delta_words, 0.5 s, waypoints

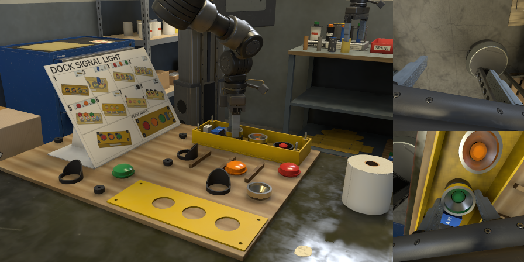R 114 398 1094, 0 100 0, 6 0 -100, 57. L 653 175 1600, 0 100 0, -75 0 -66, 110. Base. Camera 458, 0 34 94, 100 0 0

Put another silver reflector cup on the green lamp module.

R left 1 down 7 tipaway 0 close 5 L right 0
